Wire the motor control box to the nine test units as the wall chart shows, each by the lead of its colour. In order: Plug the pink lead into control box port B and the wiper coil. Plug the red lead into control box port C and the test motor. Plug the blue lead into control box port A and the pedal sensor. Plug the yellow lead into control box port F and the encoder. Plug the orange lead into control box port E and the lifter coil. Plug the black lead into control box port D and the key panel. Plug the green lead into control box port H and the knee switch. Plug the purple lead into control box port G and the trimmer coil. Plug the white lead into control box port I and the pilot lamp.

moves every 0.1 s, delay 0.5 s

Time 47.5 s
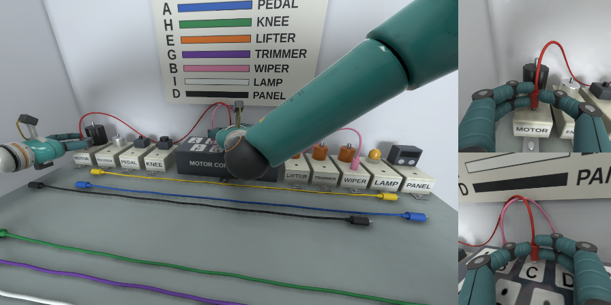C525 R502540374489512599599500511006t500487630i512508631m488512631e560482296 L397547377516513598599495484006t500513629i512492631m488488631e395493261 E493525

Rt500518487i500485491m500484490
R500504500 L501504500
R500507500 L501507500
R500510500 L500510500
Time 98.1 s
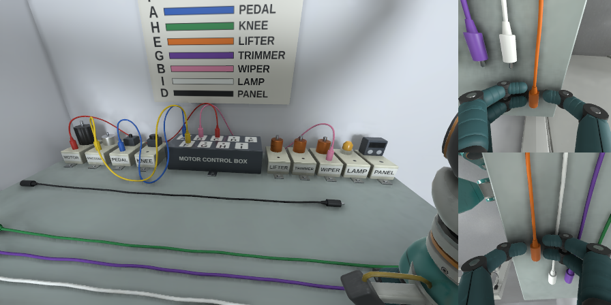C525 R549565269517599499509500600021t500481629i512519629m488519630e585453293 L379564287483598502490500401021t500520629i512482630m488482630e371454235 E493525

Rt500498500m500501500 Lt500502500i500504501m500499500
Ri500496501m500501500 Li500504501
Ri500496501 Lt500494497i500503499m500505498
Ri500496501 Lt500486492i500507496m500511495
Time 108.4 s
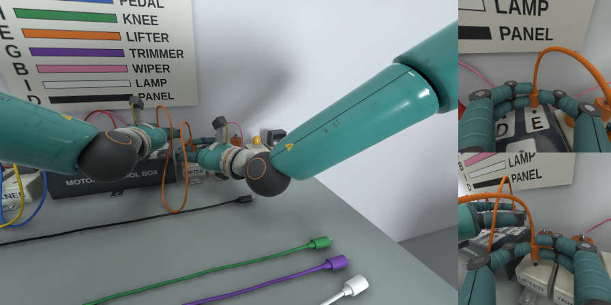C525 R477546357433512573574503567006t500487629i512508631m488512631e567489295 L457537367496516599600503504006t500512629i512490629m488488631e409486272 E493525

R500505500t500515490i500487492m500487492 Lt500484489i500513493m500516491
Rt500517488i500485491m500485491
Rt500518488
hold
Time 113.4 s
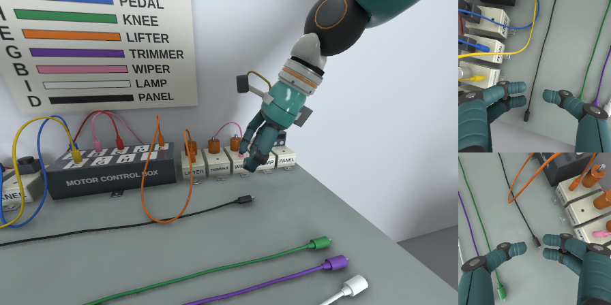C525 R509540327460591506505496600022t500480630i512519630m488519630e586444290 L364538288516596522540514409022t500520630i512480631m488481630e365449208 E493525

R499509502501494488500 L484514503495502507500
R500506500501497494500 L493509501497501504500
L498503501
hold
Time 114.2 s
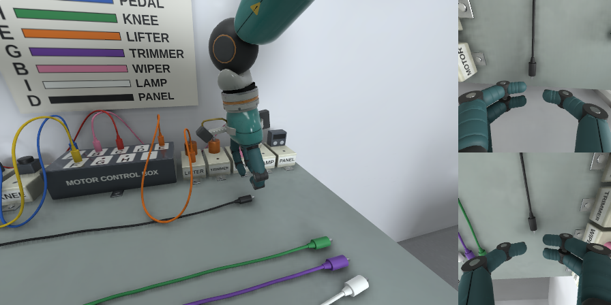C525 R512551330517598505474500597022t500480630i512519630m488519630e550446294 L337551283484599495526500403022t500520630i512480631m488481630e367455224 E493525

R492512496500497500500 L510510505
R489518495499494500500 L513516506
R490520496500494500500 L513519506500499500500
R493519497500496500500 L509518505
R497516499500498500500 L504515503
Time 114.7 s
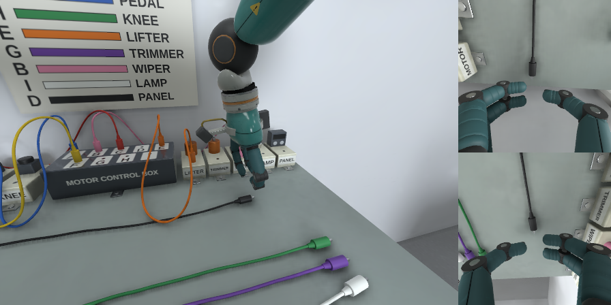C525 R512552330517598505474500596022t500480630i512519630m488519630e549447294 L337552284483599496526500403022t500520630i512480631m488481630e367456225 E493525

R499512500 L501512501
R500510500 L501509500
R500508500 L500507500
R500506500 L500506500
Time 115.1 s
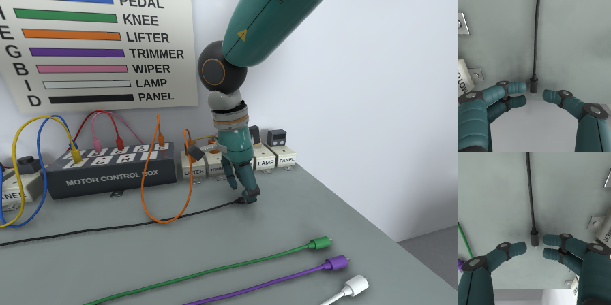C525 R508559328517598506467500594022t500480630i512519630m488519630e546451295 L342558286484599495527500404022t500520630i512480631m488481630e368458228 E493525

L500504500
R500502499i500500501
hold
hold
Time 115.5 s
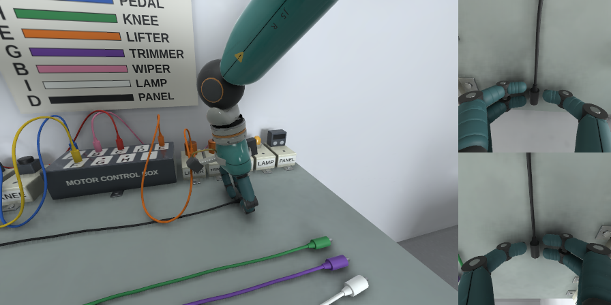C525 R507564328516598506466500594022t500480630i512519630m488519630e544456295 L343563286484599495527500404022t500520630i512480631m488481630e369461230 E493525

Rt500505500i500496501m500495500 Lt500495500i500504500m500505500
L500502500
Ri500496501m500495500 Li500504501
Rt500503500i500496501m500495500 Lt500497500i500504501m500505500
Rt500503500i500496501m500495500 L500501499t500497500i500504501m500505500
Rt500498500i500496501m500501500 Li500504501m500502500
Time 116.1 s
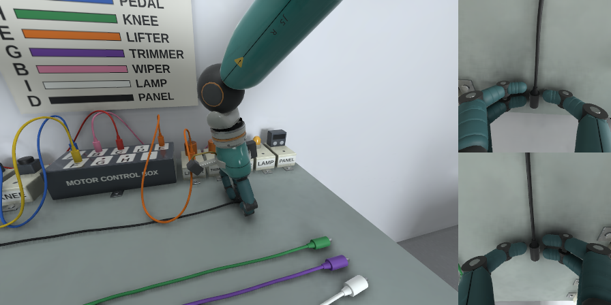C525 R507565328516599506466500594021t500481630i512519630m488518631e544457295 L343564286484599495527500404021t500519630i512481630m488482630e369462231 E493525

Ri500496501m500501500 Lt500502500i500504501m500499500
Ri500496501 Li500504501
Ri500496501 Lt500500499i500499500m500501499
Ri500496501 Lt500492496i500503499m500507497
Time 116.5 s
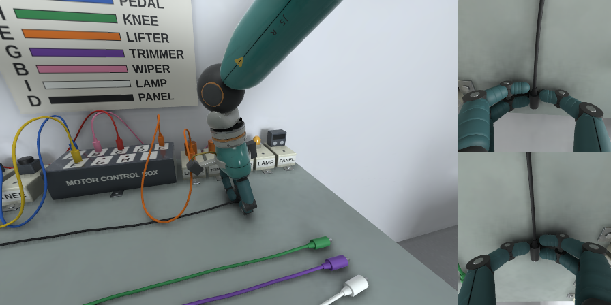C525 R507565328516599506466500594012t500485630i512514630m488514631e544457295 L343564287484599496527500404012t500515630i512486630m488486631e369462231 E493525

Ri500496501 Lt500485491i500508495m500512494
Rt500505498i500499500m500497499 Lt500483489i500512493m500515492
Rt500512494i500495497m500491496 Lt500484489
Rt500518489i500490493m500487492 Lt500484490
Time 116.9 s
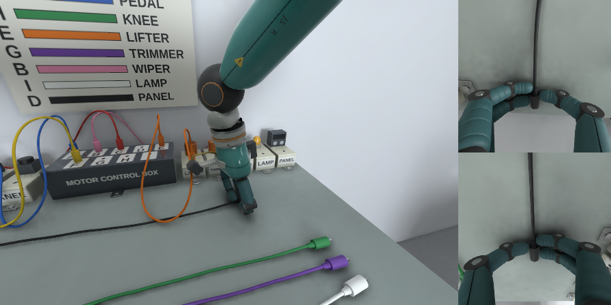C525 R507565328516599506466500594012t500483630i512509630m488514631e544457295 L343564287484599496527500404011t500516630i512490630m488486631e369462231 E493525

Rt500518489i500488493m500486492
Ri500487493m500486492 Li500512494
Lt500486491i500511495
Lt500489494i500508497m500511495
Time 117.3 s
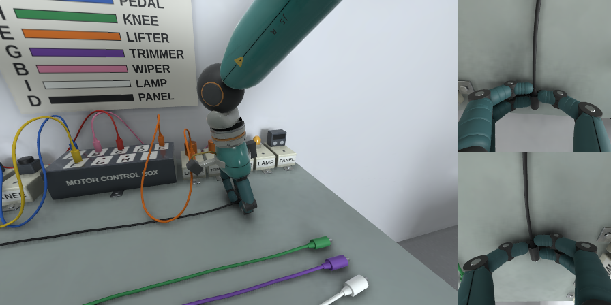C525 R507565328516599506466500594009t500484630i512507630m488513631e544457295 L343564286484599495527500404006t500513628i512490629m488488630e369462231 E493525

Lt500489493
Lt500488493i500509496
Lt500486491i500511495m500513493
Lt500484490i500512494m500514492
Lt500484489i500513493m500515492
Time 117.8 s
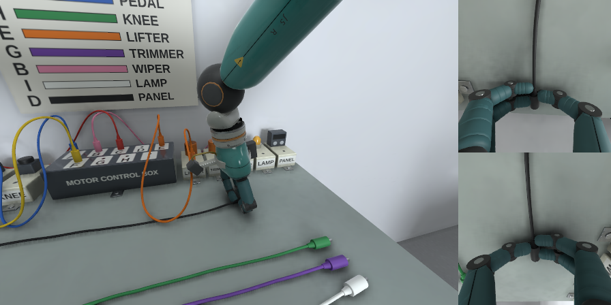C525 R507565328516599506466500594006t500487628i512508629m488512630e544457295 L343564286484599495527500404006t500512629i512490629m488488630e369462231 E493525

L500500500
R501496500 L501493499500499500500
R501490499500501500500e501490499 L504484499500497499500t500485490i500511494m500514492
R503480500498505503500t500515491i500487493m500486493e508484499 L511472500501490497500t500488493i500509496m500511494
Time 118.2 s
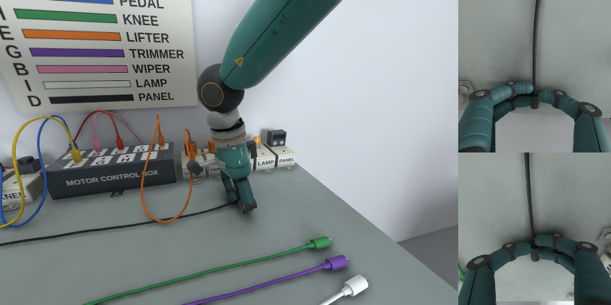C525 R507565328516599506466500594006t500487628i512508630m488512630e544457295 L343564286484599495527500404006t500512629i512490629m488488630e369462231 E493525

R505473500496511506500t500512494i500490495m500489495 L520464500502482494500
R509466501494516509500 L530458503503477491500
R511462500493519511500t500512493 L538456506504474487500t500487492i500510495m500512494
R512459501493521513500t500513492i500489494m500488494 L542455510505474484500t500485491i500511494m500514493
R513459502494521514500t500512492 L543456513506475481500t500484489i500513493m500515492
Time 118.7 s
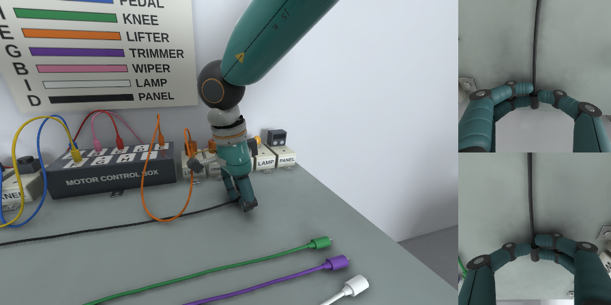C525 R507563328516599506466500594006t500487629i512508630m488512630e545455295 L344561286484599495529500404006t500512629i512490629m488488631e368460229 E493525

R514460502496521515500t500514491i500488493m500487493 L543458515506478478500t500483488i500513492m500516491e500487488
R514461503497520516500m500488493 L544459517507482476500
R515461504498519517500t500512493i500489494e547483483 L545461520508484474500
R517462505500518517500 L546464522508486472500
